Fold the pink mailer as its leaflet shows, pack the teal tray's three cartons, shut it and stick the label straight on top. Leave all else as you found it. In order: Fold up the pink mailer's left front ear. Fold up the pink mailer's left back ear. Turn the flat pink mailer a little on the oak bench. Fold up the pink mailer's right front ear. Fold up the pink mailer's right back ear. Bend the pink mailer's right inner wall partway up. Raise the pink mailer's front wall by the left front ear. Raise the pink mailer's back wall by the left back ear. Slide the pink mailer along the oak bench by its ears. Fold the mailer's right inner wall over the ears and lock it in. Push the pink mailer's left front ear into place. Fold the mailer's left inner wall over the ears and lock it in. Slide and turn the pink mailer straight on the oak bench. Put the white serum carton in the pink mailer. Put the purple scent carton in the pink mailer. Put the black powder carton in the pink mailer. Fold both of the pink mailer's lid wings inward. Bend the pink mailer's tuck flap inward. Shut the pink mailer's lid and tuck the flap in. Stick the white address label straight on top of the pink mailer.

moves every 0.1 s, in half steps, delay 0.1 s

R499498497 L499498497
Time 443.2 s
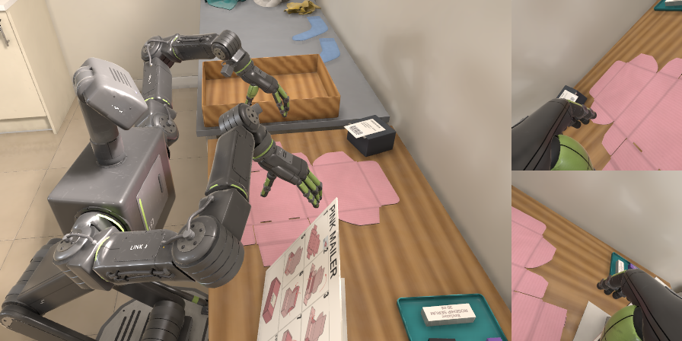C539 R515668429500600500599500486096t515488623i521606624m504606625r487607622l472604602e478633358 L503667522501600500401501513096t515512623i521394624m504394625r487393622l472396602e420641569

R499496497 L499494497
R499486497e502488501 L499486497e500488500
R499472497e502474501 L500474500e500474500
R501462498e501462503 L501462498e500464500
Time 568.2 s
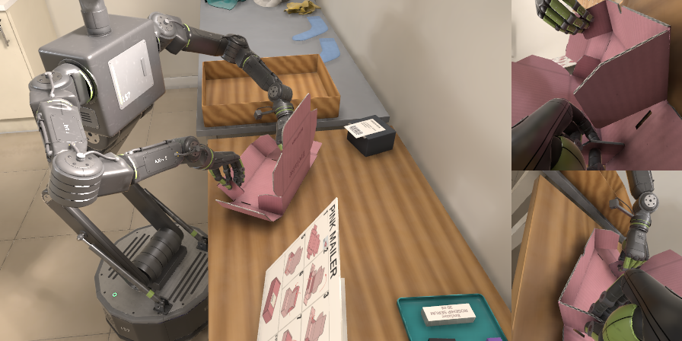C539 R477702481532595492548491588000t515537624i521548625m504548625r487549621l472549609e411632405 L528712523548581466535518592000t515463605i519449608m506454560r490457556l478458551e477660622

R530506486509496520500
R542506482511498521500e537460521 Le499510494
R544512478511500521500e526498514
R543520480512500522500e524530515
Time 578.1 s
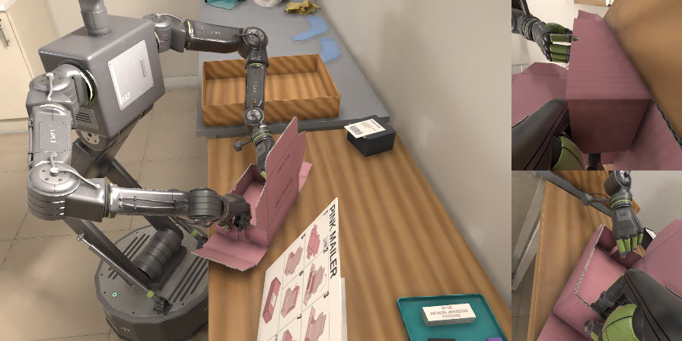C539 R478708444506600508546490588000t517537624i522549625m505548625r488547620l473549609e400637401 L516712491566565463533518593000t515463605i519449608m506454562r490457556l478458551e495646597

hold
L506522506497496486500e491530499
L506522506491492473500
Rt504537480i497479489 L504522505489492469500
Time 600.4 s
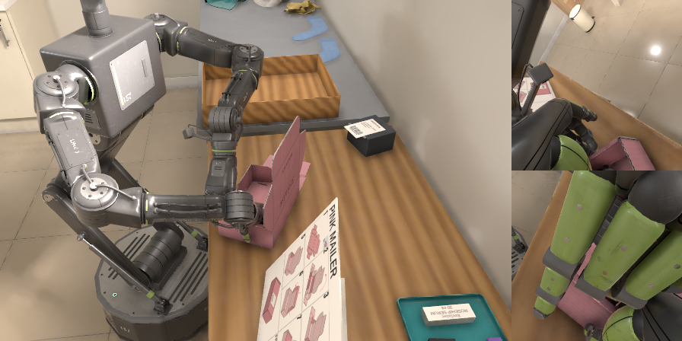C539 R490714441500600500529500596010t515534623i521560624m504558623r488558621l473560609e414651411 L476693448520598505530489595051t515486624i521398625m504442626r487442622l472446609e491637542

Lm500506500r500505500
Lt500494500i501500500m500501499r500484500l499485501
Lt501489499i500503501m500500499r500479500l501478500
Lt500492500i500502500m500501500r500505499l501501500
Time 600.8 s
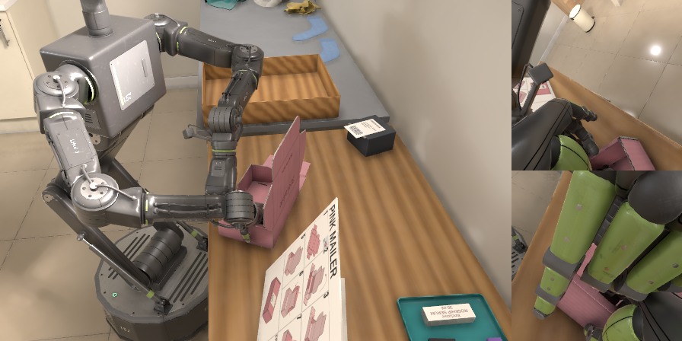C539 R490714441500600500529500596010t515534623i521560624m504558623r488558621l473560609e414651411 L476693448520598505530489595047t515485624i521398626m504448625r487444622l471443610e491637542

Lt500494500r500506499l501509499
Lt500496500r501507499l501509499
Lt500495500m500501500r501506500l501507499
Lr500505500
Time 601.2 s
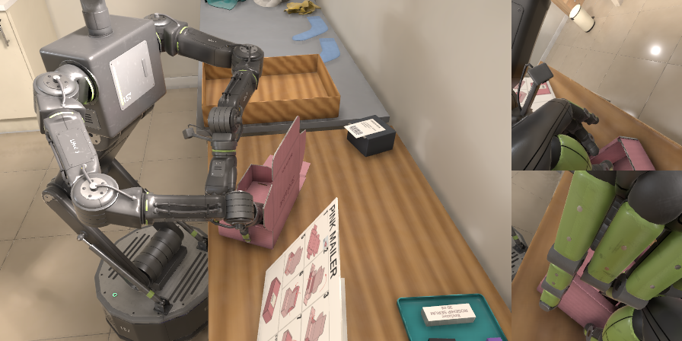C539 R490714441500600500529500596010t515534623i521559624m504558623r488558621l473560609e414651411 L476693448520598505530489595034t515475624i521404627m504449625r487441621l472442610e491637542

Lt500496500i500494498r500505500
Lt500496500i500492498r500503500
Lt500496500r500503500
Lt500496500
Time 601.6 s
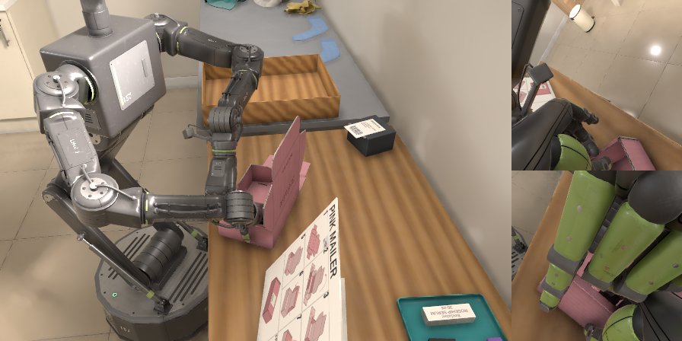C539 R490714441500600500529500596010t515534623i521559624m504558623r488558621l473560609e414651411 L476693448520598505530489595030t515470624i520402627m504450625r487447622l473447609e491637542

Lt499496500
Lt499496500
Lt500496500
L499500502t500496500
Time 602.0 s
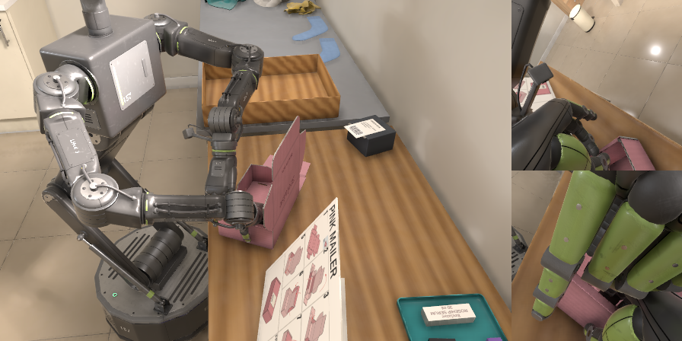C539 R490714441500600500529500596010t515534623i521559624m504558623r488558621l473560609e414651411 L476693448520598505530489595027t515466624i521397625m504450625r487449622l473447609e491637542

L499512502500498500500t500496500
L497526501500496500500t500496500
L497528501t500496500
L499526502t500496500
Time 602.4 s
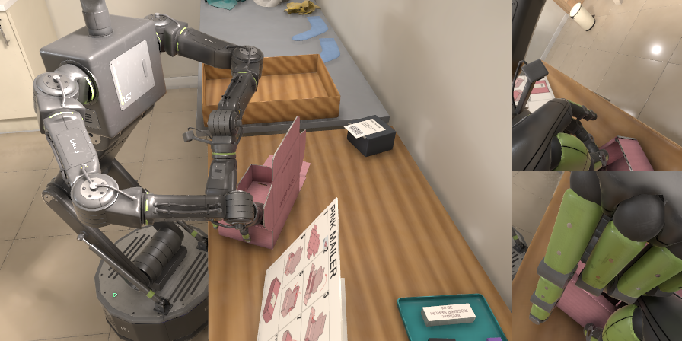C539 R490714441500600500529500596010t515534623i521559624m504558623r488558621l473560609e414651411 L476696448520598505529489595023t515461624i521397625m504450625r487449622l473447609e490639542

L501524503t500498499i500502500m500501500r500482500l499486501
Rt501505499i499495499l500499500 L501528506t500494497i500504501m500499501r500480500l500481500
Rm501498499l500498500 L500526507t500495498m500499502
Ri500495499m500500501 L499524509t500493498i500502501
